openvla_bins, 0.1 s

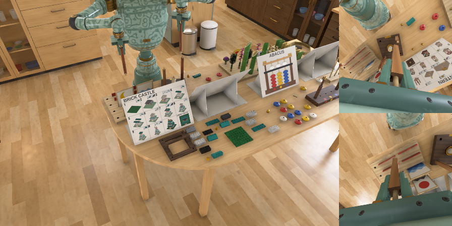R -319 -405 1686, 3 73 69, 97 -19 16, 20. L 77 -554 1663, 2 72 70, 92 25 -29, 19. Base. Camera 1209, -2 -72 -69

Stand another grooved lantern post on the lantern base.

128 128 128 128 128 128 0 130 141 116 129 139 139 1 128 128 128
